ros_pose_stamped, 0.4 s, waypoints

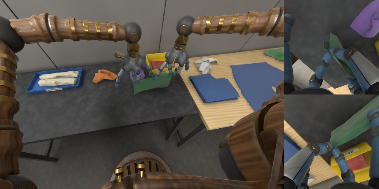R 604 -300 147, 0 0 -100, 98 20 0, 0, tips 0 -8 179, 116 0 177, 1 10 179, -115 0 177. L 588 -54 145, 0 0 -100, 98 20 0, 0, tips 0 9 180, 116 0 177, 0 -10 180, -115 0 177. Base. Head -10 54. Camera 109 -15 650, 58 -10 -81, -17 -99 0
right_pose: {position: {x: 0.6038, y: -0.2999, z: 0.1469}, orientation: {x: -0.632, y: -0.775, z: 0.002, w: 0.002}}
right_gripper: {position: 0.0000}
right_thumb: {thumb_x: 0.0000, thumb_y: -0.0079, thumb_z: 0.1789}
right_index: {index_x: 0.1156, index_y: -0.0002, index_z: 0.1774}
right_middle: {middle_x: 0.0014, middle_y: 0.0101, middle_z: 0.1791}
right_ring: {ring_x: -0.1153, ring_y: -0.0001, ring_z: 0.1766}
left_pose: {position: {x: 0.5885, y: -0.0544, z: 0.1450}, orientation: {x: -0.632, y: -0.775, z: -0.001, w: 0.001}}
left_gripper: {position: 0.0000}
left_thumb: {thumb_x: 0.0000, thumb_y: 0.0095, thumb_z: 0.1799}
left_index: {index_x: 0.1157, index_y: -0.0001, index_z: 0.1767}
left_middle: {middle_x: -0.0001, middle_y: -0.0098, middle_z: 0.1796}
left_ring: {ring_x: -0.1154, ring_y: 0.0001, ring_z: 0.1773}
base: {forward: 0.0000, left: 0.0000, turn_left: 0.000}
head: {pan: -0.172, tilt: 0.942}

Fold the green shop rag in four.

right_pose: {position: {x: 0.6047, y: -0.3005, z: 0.1480}, orientation: {x: -0.632, y: -0.775, z: 0.002, w: 0.001}}
right_thumb: {thumb_x: 0.0000, thumb_y: 0.0050, thumb_z: 0.1709}
right_index: {index_x: 0.1162, index_y: -0.0002, index_z: 0.1770}
right_middle: {middle_x: 0.0001, middle_y: -0.0080, middle_z: 0.1676}
right_ring: {ring_x: -0.1154, ring_y: -0.0001, ring_z: 0.1765}
left_pose: {position: {x: 0.5888, y: -0.0542, z: 0.1452}, orientation: {x: -0.632, y: -0.775, z: -0.001, w: 0.001}}
left_thumb: {thumb_x: 0.0000, thumb_y: -0.0056, thumb_z: 0.1712}
left_index: {index_x: 0.1153, index_y: -0.0001, index_z: 0.1769}
left_middle: {middle_x: -0.0004, middle_y: 0.0105, middle_z: 0.1670}
left_ring: {ring_x: -0.1158, ring_y: 0.0001, ring_z: 0.1769}
base: {forward: 0.0000, left: -0.0001, turn_left: 0.000}
